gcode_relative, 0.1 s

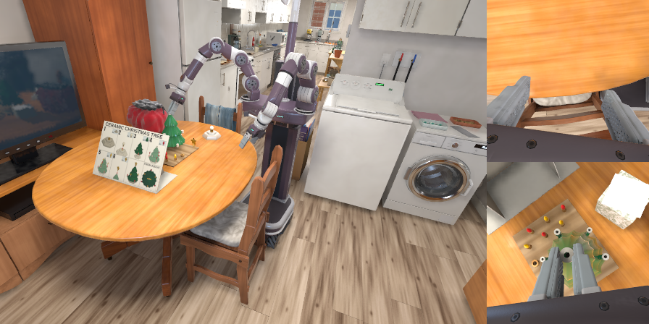R 426 -551 258, 52 -18 -83, -33 -94 -1, 17. L 486 32 237, 2 -44 -90, -99 14 -9, 94. Base. Camera 1571 571 822, -77 -40 -50, -49 87 6

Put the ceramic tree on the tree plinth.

T1 G91 G1 X-0.4 Y0.0 Z8.6 A0.0 B0.0 C0.0 S8.2
